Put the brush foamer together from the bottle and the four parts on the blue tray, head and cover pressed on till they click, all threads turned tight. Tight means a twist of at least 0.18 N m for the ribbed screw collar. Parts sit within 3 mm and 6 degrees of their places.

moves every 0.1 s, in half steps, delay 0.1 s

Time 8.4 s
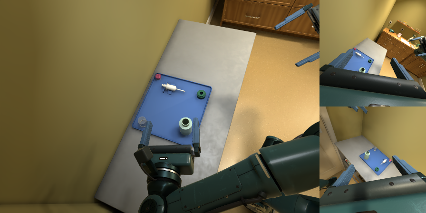C564 R570621352415547478456457579110e659646402 L488619297510532594598481495110e551577267

hold
B500498501
B502493504
B504486507
B505480511
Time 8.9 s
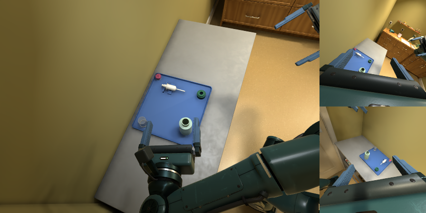C564 R570621353415547477455457578110e659646403 L489619298510532594598482496110e551577267

B506474514
B507470516
B508468517
B509467518
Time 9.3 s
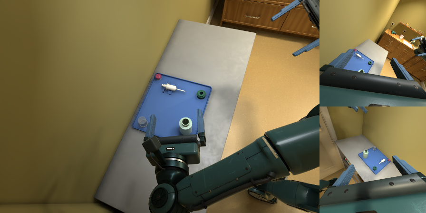C564 R570621362416547474452457576110e657646415 L491619303506532595598481501110e555577275

B508468518
B508470517
B507473514
B505478512
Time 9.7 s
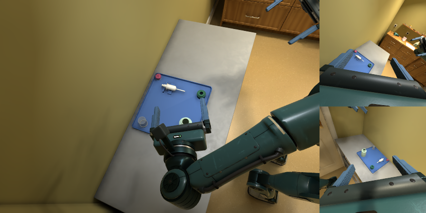C564 R570621373417547469448457574110e653646430 L494619310500532595598482506110e558577284

B504484509
B502490505
B501496503
B501496508
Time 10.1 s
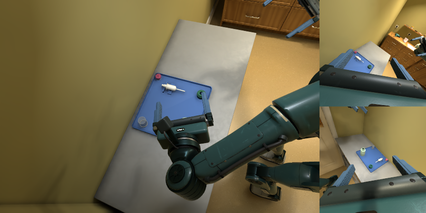C564 R569622378418547467446457573110e651646438 L495619313498532595598481508110e560577290

B502492519
B503485531
B504479543
B505474552
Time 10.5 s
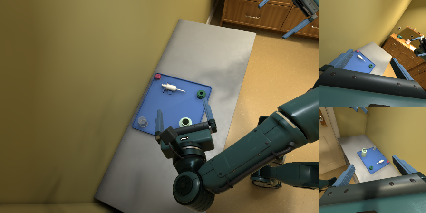C564 R565621377421547462441457569110e644646442 L495619307492532594597481515110e562577289

B506471560
B508469566
B509467571
B508465573
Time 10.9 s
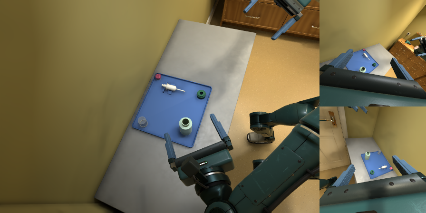C564 R555621374430547447429457556110e621646452 L500619292474532591593482533110e568577287

B508465573
B508466571
B508468568
B507471562
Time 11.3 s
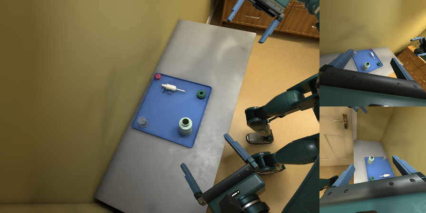C564 R544621369443547433418457539110e591646460 L508619277454532583583482553110e576577287

B506475554
B505479545
B503484534
B502489523
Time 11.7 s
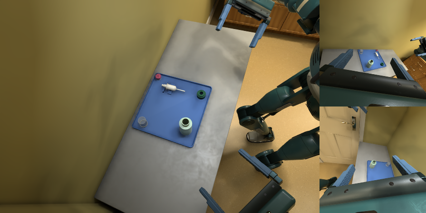C564 R536622363454547425413457526110e567646460 L516619266442532575574481565110e581577288

B501495511
hold
hold
hold
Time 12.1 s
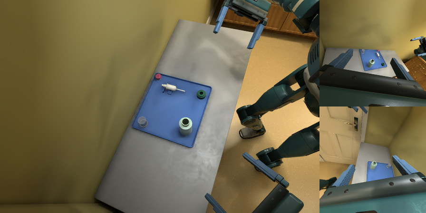C564 R535621362457547423413457523110e561646460 L517619265440532573572481567110e583577288

hold
R493510502500504494460 L497510506500500500475
R485522504501510487460 L494524511
R469538509503516477460 L489542523
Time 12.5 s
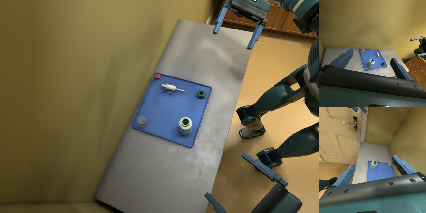C564 R534623362456549424412460525105e562646460 L517621265440532573572481567104e583577288

R458552512504524467460 L485560533500502500500
R446570515504534459460 L481578543499506501500
R439578516504540456460 L478588548500508503500
R437582519505544455465 L478592551500512506500e469546503
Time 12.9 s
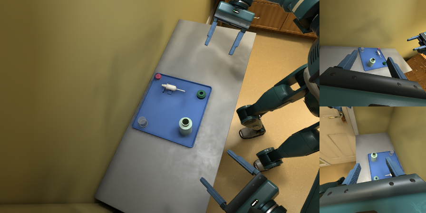C564 R524636365456562435412483543069e561647459 L513635273442532575574482565085e578583292

R438582521506546456500 L480592553499516507500e469550498
R439582519508548460500 L481592551499520507500
R439582519508550463500 L482590553499522507500
R438582521508552466500 L481590554500522508500
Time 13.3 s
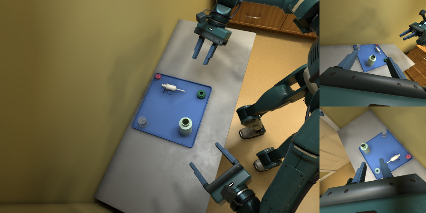C564 R511655369459579454431506572038e557651454 L509656285451530582583487555085e571594292

R438582521508554469500 L481592554500520508500
R438582521508556472500 L482592553500520508500
R439580519508558474500 L482590553500520508500
R441580521510558479500 L484590551500520508500
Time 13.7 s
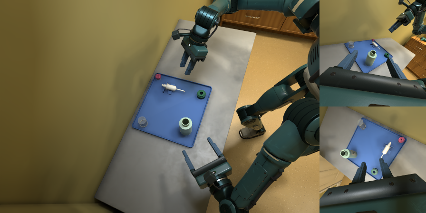C564 R497673374465590475469514594038e552656446 L505676297463526589591492540085e565611291

R441582521511560480500 L485590553502520510500
R441582521513558484500e487508470 L486580545503516508500e496592499
R444580518511554489500e479518444 L489566537502514507500e503586506
R449570515511546491500 L493546530500510506500e504568507
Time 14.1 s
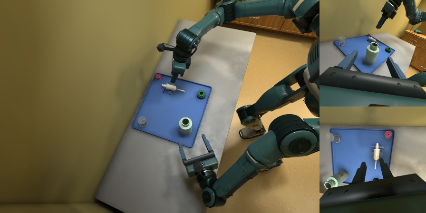C564 R484691379472596498514506599038e547659437 L501695307474523594596498527085e563631290

R461562512508534494500 L496530518500506503500
R470542510504522499500 L497514509
R482528504503510500500
R492512500501504501500
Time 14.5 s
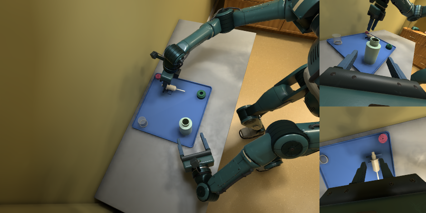C564 R477703381477597509537500593038e545662426 L501700311478523595597500522085e564642290

hold
hold
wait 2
R499504501 L500502506
R496510504 L497504514500502500500
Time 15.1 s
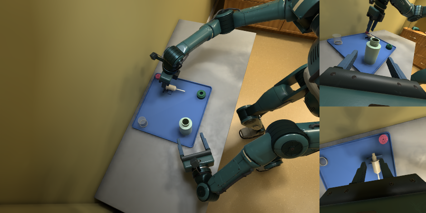C564 R476704381477597510538500593038e545663425 L501700311478523595597500523085e563642290

R494516506 L493508524e502520513
R493522504 L492512534500504500500
R492530506 L489514545500504500500
R490534507 L487514551500504500500
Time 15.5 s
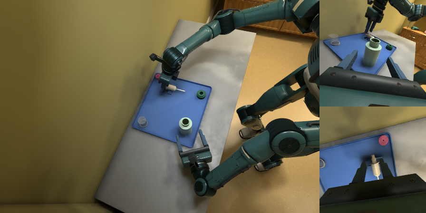C564 R475708382477597510537500593038e545663425 L499702316480523595598500521085e564645293

R490532507 L489512548
R492526503 L492510540
R496516501 L493508527500500500500
R499510501 L497506517
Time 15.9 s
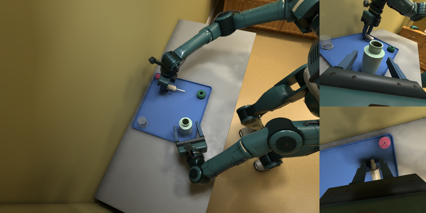C564 R473715384477597510537500593038e545665424 L497705326482523596598500519085e565649295

R499504501 L499502507
hold
hold
R499504501500502500462 L499502499500500500460
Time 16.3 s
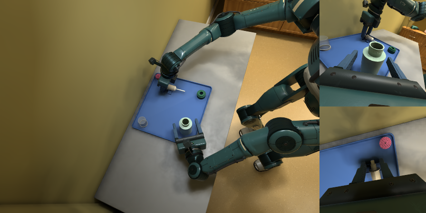C564 R473715384477597510537500593038e545665424 L497705329482523596598500518085e565650295

L500500500500500500460
L500500500500500500462
hold
hold
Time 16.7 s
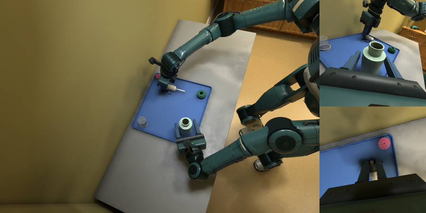C564 R473715384477597510538499592015e545665424 L497705329482523596598500518065e565650295

hold
hold
hold
hold
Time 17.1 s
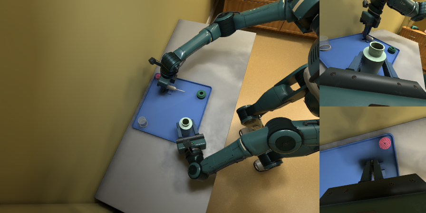C564 R473715384477597510538500592008e545665424 L497705329482523596598500518053e565650295

hold
R499496499
R500484497499498499500
R503462491497496500500
R507442484494492500500 L500502500500500500500
R511432472486480500500
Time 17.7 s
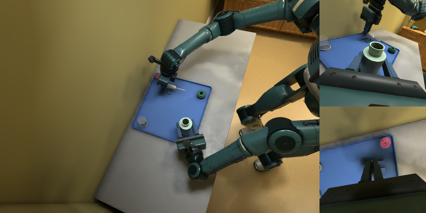C564 R473710382477597508536501593008e545664424 L496705329482523596598500518053e565650295

R514430460477468500500
R516436452469454503500
R519442446462444505500
R520448445456440511500
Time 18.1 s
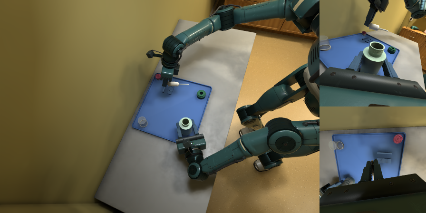C564 R477695373476596482508520598008e545661429 L496705329482523596598500518053e565650295

R520450442454440516500e519520518
R522450440454440522500
R523450439454444528500
R522450440452448532500
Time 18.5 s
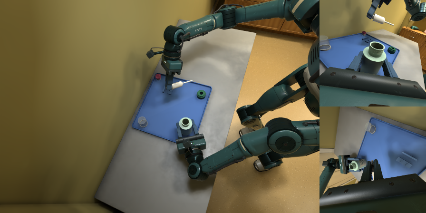C564 R481684360482579442462549578008e549664433 L496705329482523596598500518053e565650295

R523452442451450536500
R523454442450456540500
R525454443448460545500
R526456442448466547500
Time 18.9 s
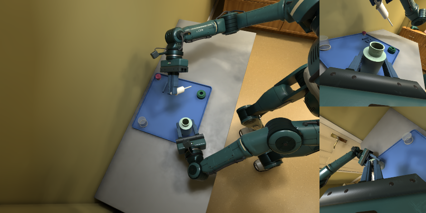C564 R487673347491547412425555537008e552671431 L496705329482523596598500518053e565650295

R526456442447472549500e520554442
R525462443446476550500
R525468446444482549500
R523476453448488545500
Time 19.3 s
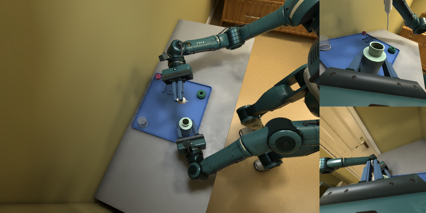C564 R492664334501505400404529500008e557682419 L496705329482523596598500518053e565650295

R521486462457492539500
R514496474469496529500
R507502484479498519500
R503502491
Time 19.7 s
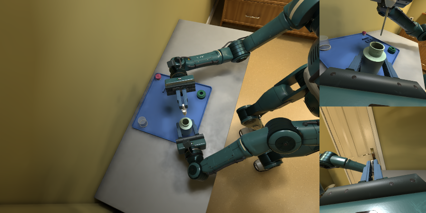C564 R496662326509477403400503490008e561689405 L496705329482523596598500518053e565650295

hold
R500500500500500500500
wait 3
R501502499
R501504499
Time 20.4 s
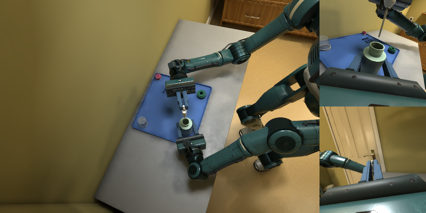C564 R497662326510475404400500490008e561689403 L496705329482523596598500518053e565650295

R501510499
R501516499499502501500
R501524499
R500532500500504500500
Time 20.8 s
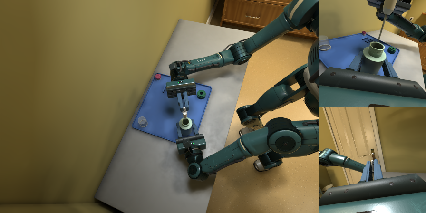C564 R497664325509474404400499491008e562690403 L496705329482523596598500518053e565650295

R500540500
R500542500500504500500
R500538500501504501500
R500532500501504501500
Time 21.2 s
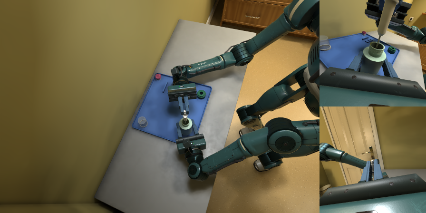C564 R497673325506474404400499494008e564692403 L496705329482523596598500518053e565650295

R500522500500502500500
R500514500
hold
hold
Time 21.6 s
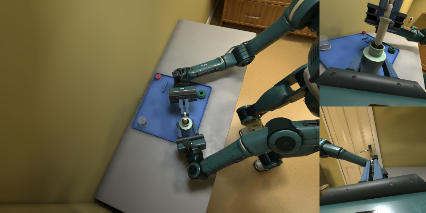C564 R497677325505474403400499495008e566693402 L496705329482523596598500518053e565650295

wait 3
R499500499
R499502499
R500504497499500501500
R501506496
R500508497497500500500
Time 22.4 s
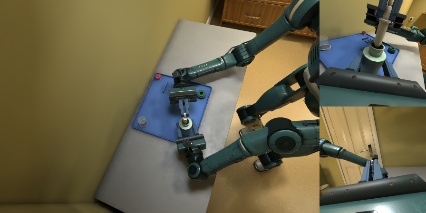C564 R497677325505474404400499495008e566693402 L496705329482523596598500518053e565650295

R501512499
R501520499
R500526500
R499530499
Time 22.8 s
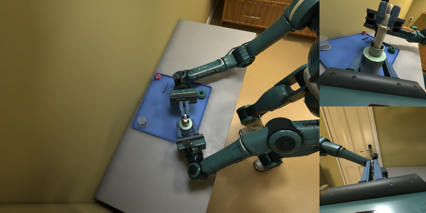C564 R498680325505473404400499495008e566693401 L496705329482523596598500518053e565650295

R497530500
R500528500
R500524500
R499516499
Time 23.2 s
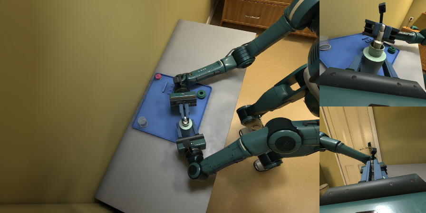C564 R498687325505473404400498495008e566693400 L496705329482523596598500518053e565650295

R499508499
hold
hold
R500504500500500500526
hold
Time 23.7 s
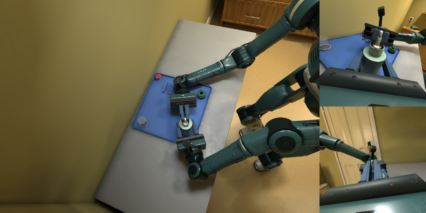C564 R497688325505472404400498495008e565692399 L496705329482523596598500518053e565650295

hold
hold
hold
hold
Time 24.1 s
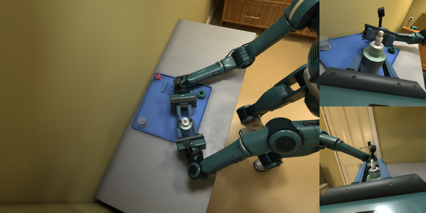C564 R498689325505472404400498495034e565692399 L496705329482523596598500518053e565650295

R500498503503500500500
R500496506504500501500
R500492511510502507500
R500486517519502515500
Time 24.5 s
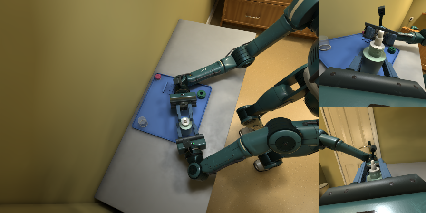C564 R498688325506474404400498495034e566692400 L496705329482523596598500518053e565650295

R505482524529502525500
R510482530540502533500e498494557
R516488535549500539531
R519496541553496543500
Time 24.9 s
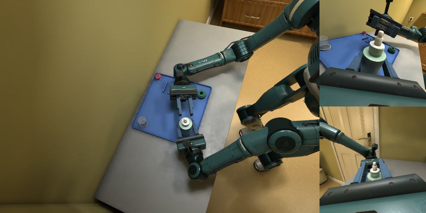C564 R499685330507497400402481494034e566692410 L496705329482523596598500518053e565650295

R522506544554492545500
R525514544556488543500
R528520546556482540500
R526524548554478539500
